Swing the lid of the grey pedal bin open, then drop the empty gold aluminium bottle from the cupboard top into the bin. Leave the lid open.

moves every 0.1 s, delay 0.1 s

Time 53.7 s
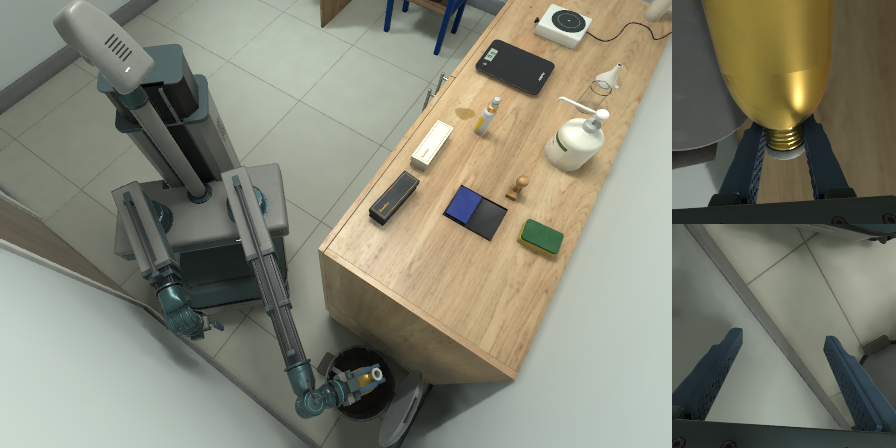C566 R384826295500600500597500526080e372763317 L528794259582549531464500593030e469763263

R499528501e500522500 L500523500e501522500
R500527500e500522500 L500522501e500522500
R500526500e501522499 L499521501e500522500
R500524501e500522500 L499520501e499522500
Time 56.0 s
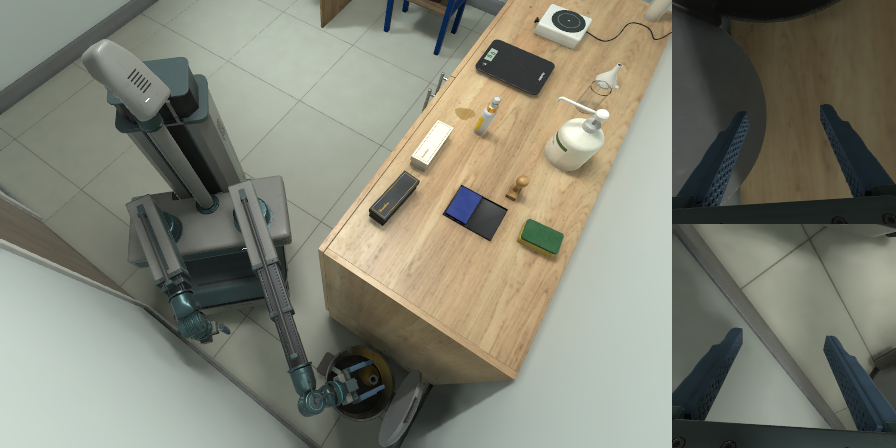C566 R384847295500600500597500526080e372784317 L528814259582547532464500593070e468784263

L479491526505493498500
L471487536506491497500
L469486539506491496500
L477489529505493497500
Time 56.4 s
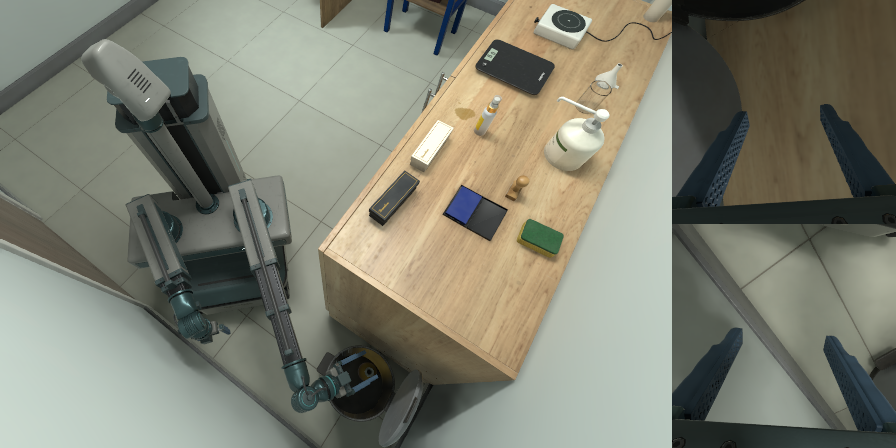C566 R384847295500600500597500526080e372784317 L521811268581543541457496590070e463784267

L490494513502496499500
hold
hold
hold
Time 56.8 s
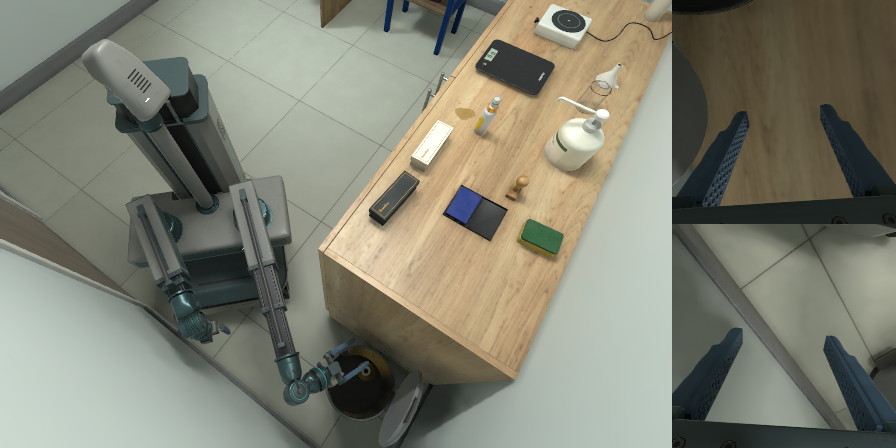C566 R384847295500600500597500526080e372784317 L515809276579539548451493587070e459784270

hold
hold
L500498501
hold
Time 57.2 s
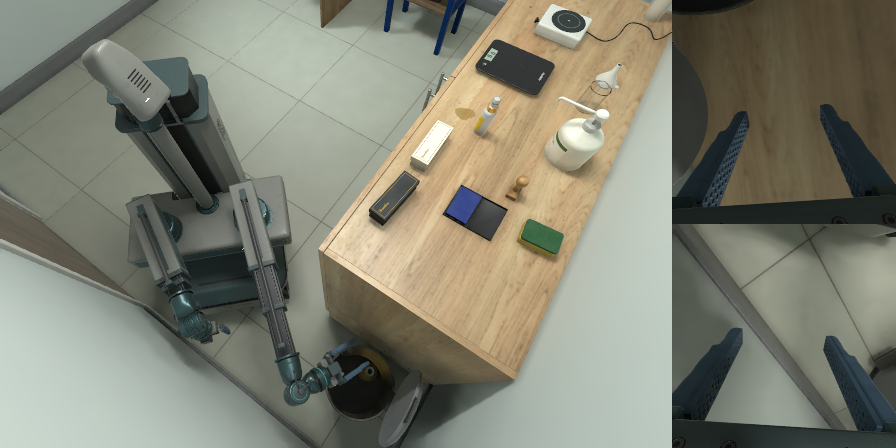C566 R384847295500600500597500526080e372784317 L515809276579539548451493587070e459784270

hold
hold
hold
hold
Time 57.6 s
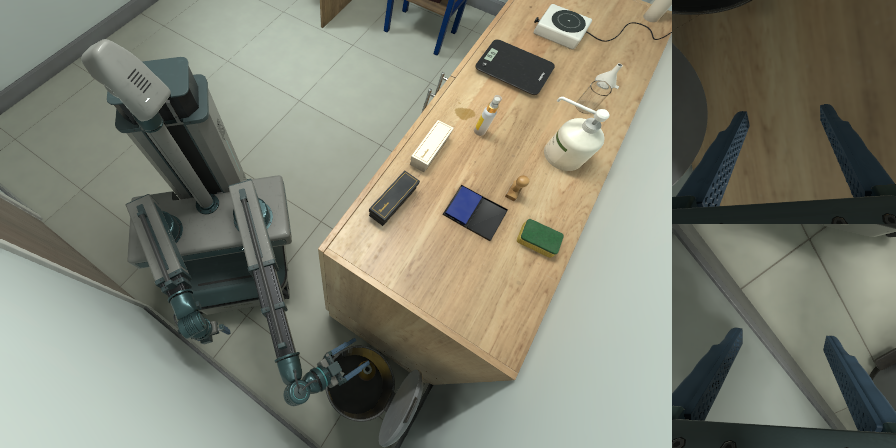C566 R384847295500600500597500526080e372784317 L515809276579539548451493587070e459784270

hold
hold
hold
hold
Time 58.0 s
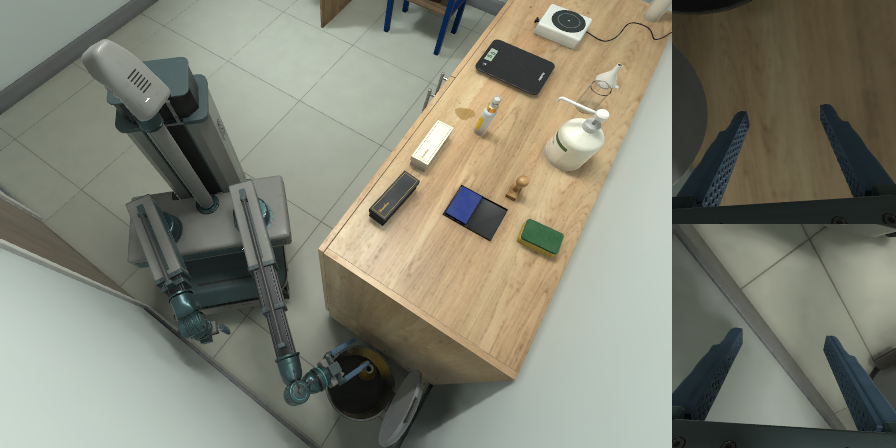C566 R384847295500600500597500526080e372784317 L515809276579539548451493587070e459784270

hold
hold
hold
hold
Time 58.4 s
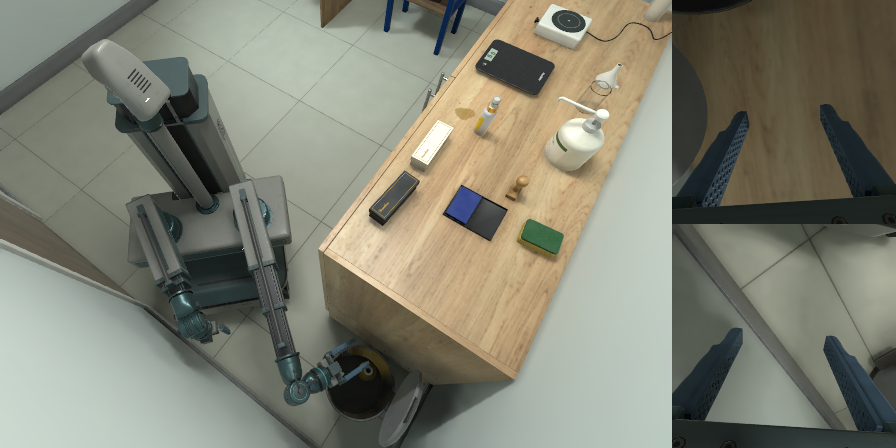C566 R384847295500600500597500526080e372784317 L515809276579539548451493587070e459784270

hold
hold
hold
hold
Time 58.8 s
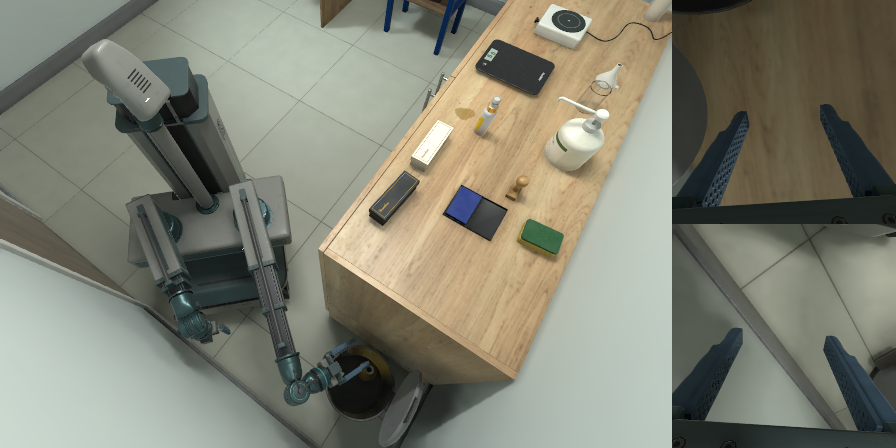C566 R384847295500600500597500526080e372784317 L515809276579539548451493587070e459784270

hold
hold
hold
hold
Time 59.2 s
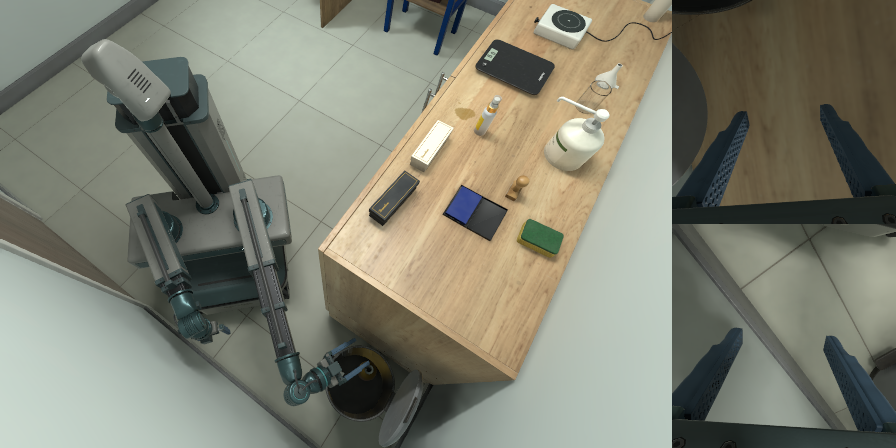C566 R384847295500600500597500526080e372784317 L515809276579539548451493587070e459784270

hold
hold
hold
hold
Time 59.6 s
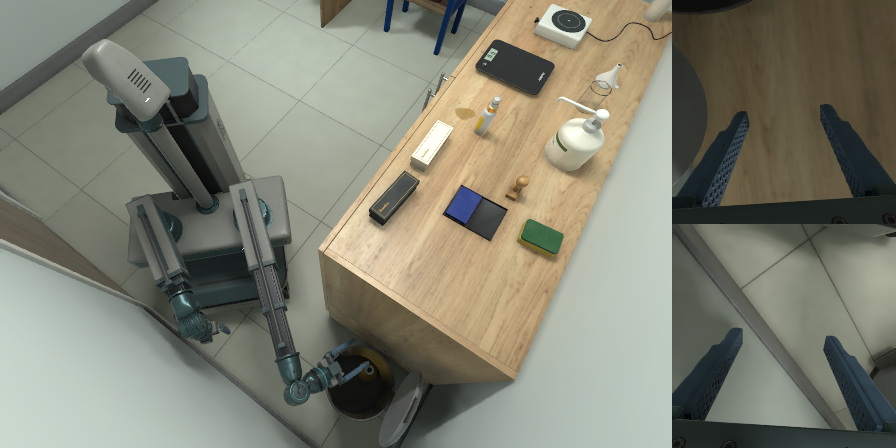C566 R384847295500600500597500526080e372784317 L515809276579539548451493587070e459784270

hold
hold
hold
hold
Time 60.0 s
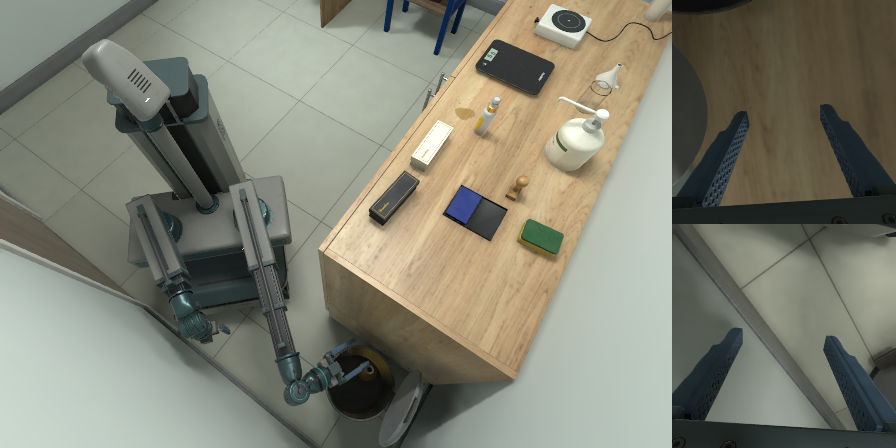C566 R384847295500600500597500526080e372784317 L515809276579539548451493587070e459784270

done
